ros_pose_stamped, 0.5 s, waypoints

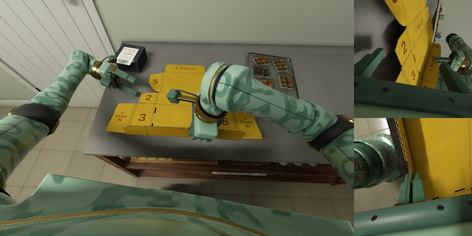R 341 -10 130, 0 20 -98, 100 8 2, 2. L 522 239 82, -19 -93 -31, -21 -27 94, 109. Base. Head 8 61. Camera 157 10 534, 48 7 -87, 14 -99 0
right_pose: {position: {x: 0.3406, y: -0.0102, z: 0.1305}, orientation: {x: -0.673, y: -0.733, z: -0.073, w: 0.069}}
right_gripper: {position: 0.0025}
left_pose: {position: {x: 0.5219, y: 0.2393, z: 0.0825}, orientation: {x: 0.797, y: -0.142, z: -0.013, w: 0.587}}
left_gripper: {position: 0.1094}
base: {forward: 0.0000, left: 0.0000, turn_left: 0.000}
head: {pan: 0.141, tilt: 1.061}

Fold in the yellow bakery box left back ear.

right_pose: {position: {x: 0.3402, y: -0.0103, z: 0.1380}, orientation: {x: -0.672, y: -0.734, z: -0.073, w: 0.071}}
right_gripper: {position: 0.0003}
left_pose: {position: {x: 0.5307, y: 0.1529, z: 0.0695}, orientation: {x: 0.794, y: -0.129, z: -0.015, w: 0.594}}
base: {forward: 0.0001, left: 0.0000, turn_left: 0.000}
